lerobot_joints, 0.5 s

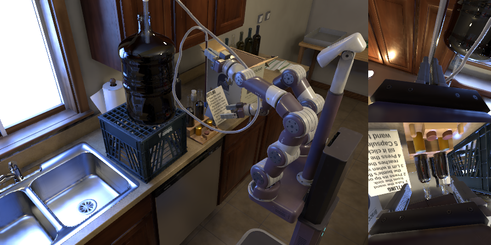R joints 5 0 34 125 -28 -51 10, 505 -148 1086, 90 29 -34, -30 95 0, 93. L joints -11 -19 -5 108 -1 -4 1, 452 109 1542, 97 -20 17, 20 98 -1, 9. Torso joints 711. Base. Camera -273 1071 2012, 55 -61 -57, -74 -67 -1
{"right_j1.pos": 5.3, "right_j2.pos": 0.0, "right_j3.pos": 34.4, "right_j4.pos": 125.0, "right_j5.pos": -28.0, "right_j6.pos": -51.4, "right_j7.pos": 10.4, "right_grip.pos": 99, "left_j1.pos": -11.5, "left_j2.pos": -19.1, "left_j3.pos": -5.2, "left_j4.pos": 108.5, "left_j5.pos": -1.0, "left_j6.pos": -4.0, "left_j7.pos": 1.3, "left_grip.pos": 9, "t1.pos": 710.7, "forward.pos": 0.0, "left.pos": 0.0, "turn_left.pos": 0.0}

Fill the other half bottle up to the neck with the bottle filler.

{"right_j1.pos": -9.4, "right_j2.pos": 15.4, "right_j3.pos": 39.8, "right_j4.pos": 116.0, "right_j5.pos": -0.4, "right_j6.pos": -60.9, "right_j7.pos": 0.1, "right_grip.pos": 45, "left_j1.pos": 8.1, "left_j2.pos": -18.4, "left_j3.pos": -9.2, "left_j4.pos": 111.3, "left_j5.pos": -8.1, "left_j6.pos": -3.6, "left_j7.pos": 8.3, "left_grip.pos": 0, "t1.pos": 708.5, "forward.pos": -0.2, "left.pos": -0.2, "turn_left.pos": 0.0}
